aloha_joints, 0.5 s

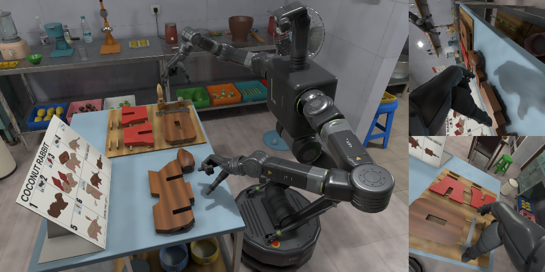R joints 87 63 -52 108 78 -92 47, 496 -298 211, -10 18 -98, 99 -7 -12, 96, tips 15 -12 123, 23 106 124, 6 106 125, -10 40 66, -21 39 60. L joints 62 84 -69 129 67 -22 -52, 470 253 74, 78 5 -62, -6 100 0, 72, tips 15 12 123, 15 -106 124, 6 -44 75, -10 -40 66, -22 -39 60. Torso joints 206. Base. Camera 593 939 772, -15 -80 -59, -98 19 -1
[1.084, 1.463, -1.198, 2.249, 1.174, -0.378, -0.904, 0.75, 0.015, 0.012, 0.123, 0.015, -0.106, 0.124, 0.006, -0.044, 0.075, -0.010, -0.040, 0.066, -0.022, -0.039, 0.060, 1.520, 1.106, -0.900, 1.880, 1.365, -1.602, 0.828, 1.00, 0.015, -0.012, 0.123, 0.023, 0.106, 0.124, 0.006, 0.106, 0.125, -0.010, 0.040, 0.066, -0.021, 0.039, 0.060, 0.206, 0.000, 0.000, 0.000]

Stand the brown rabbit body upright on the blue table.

[1.084, 1.464, -1.199, 2.249, 1.173, -0.377, -0.904, 0.75, 0.015, 0.012, 0.123, 0.016, -0.106, 0.124, 0.006, -0.043, 0.075, -0.010, -0.040, 0.066, -0.021, -0.039, 0.061, 1.856, 0.690, -1.375, 1.689, 1.151, -1.686, 1.174, 1.00, 0.015, -0.012, 0.123, 0.023, 0.106, 0.124, 0.006, 0.106, 0.125, -0.010, 0.040, 0.067, -0.021, 0.039, 0.060, 0.207, 0.000, 0.000, 0.000]
